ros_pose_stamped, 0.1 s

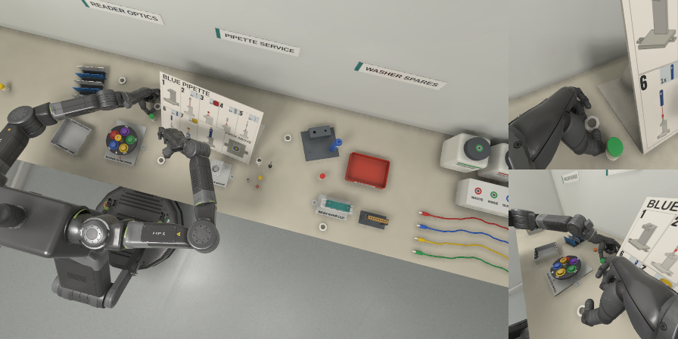R 381 -259 142, -37 56 -74, 83 56 0, 29, tips 16 16 107, 16 77 107, 7 44 74, -10 40 66, -21 39 60. L 576 -147 21, -12 -52 -85, -97 24 -1, 27, tips 16 -18 106, 16 -76 108, 6 -44 74, -10 -40 66, -21 -40 59. Base. Camera 163 -692 1357, 18 4 -98, 25 -97 0
right_pose: {position: {x: 0.3812, y: -0.2593, z: 0.1424}, orientation: {x: -0.436, y: -0.825, z: -0.170, w: 0.316}}
right_gripper: {position: 0.0288}
right_thumb: {thumb_x: 0.0161, thumb_y: 0.0165, thumb_z: 0.1071}
right_index: {index_x: 0.0160, index_y: 0.0770, index_z: 0.1073}
right_middle: {middle_x: 0.0065, middle_y: 0.0437, middle_z: 0.0738}
right_ring: {ring_x: -0.0096, ring_y: 0.0399, ring_z: 0.0661}
right_little: {little_x: -0.0211, little_y: 0.0393, little_z: 0.0596}
left_pose: {position: {x: 0.5759, y: -0.1472, z: 0.0215}, orientation: {x: 0.589, y: -0.759, z: 0.174, w: 0.214}}
left_gripper: {position: 0.0273}
left_thumb: {thumb_x: 0.0158, thumb_y: -0.0178, thumb_z: 0.1065}
left_index: {index_x: 0.0164, index_y: -0.0765, index_z: 0.1076}
left_middle: {middle_x: 0.0062, middle_y: -0.0436, middle_z: 0.0742}
left_ring: {ring_x: -0.0100, ring_y: -0.0405, ring_z: 0.0663}
left_little: {little_x: -0.0212, little_y: -0.0395, little_z: 0.0595}
base: {forward: 0.0000, left: 0.0000, turn_left: 0.000}

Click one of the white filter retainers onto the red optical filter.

right_gripper: {position: 0.0291}
right_index: {index_x: 0.0165, index_y: 0.0776, index_z: 0.1079}
right_middle: {middle_x: 0.0065, middle_y: 0.0440, middle_z: 0.0735}
right_little: {little_x: -0.0210, little_y: 0.0394, little_z: 0.0596}
left_pose: {position: {x: 0.5773, y: -0.1458, z: 0.0061}, orientation: {x: 0.592, y: -0.758, z: 0.174, w: 0.214}}
left_gripper: {position: 0.0209}
left_thumb: {thumb_x: 0.0167, thumb_y: -0.0222, thumb_z: 0.1065}
left_index: {index_x: 0.0164, index_y: -0.0722, index_z: 0.1076}
left_ring: {ring_x: -0.0100, ring_y: -0.0405, ring_z: 0.0664}
left_little: {little_x: -0.0209, little_y: -0.0395, little_z: 0.0596}
base: {forward: -0.0001, left: -0.0002, turn_left: 0.000}
